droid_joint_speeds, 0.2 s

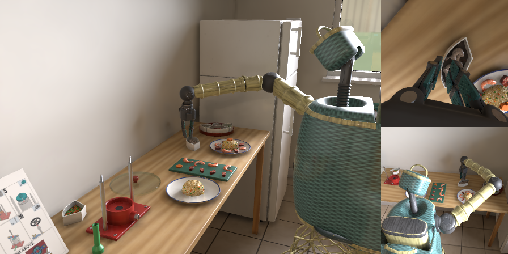R joints 110 46 68 88 -76 -84 -88, 835 -303 82, 0 -1 -100, -80 -60 0, 21. Torso joints 455. Base. Camera 35 1391 717, 40 -87 -30, -91 -42 0

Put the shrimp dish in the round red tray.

[-0.01, -0.01, -0.01, 0.00, 0.00, 0.01, 0.00, 0.81, 0.000, 0.000, 0.000, 0.00]
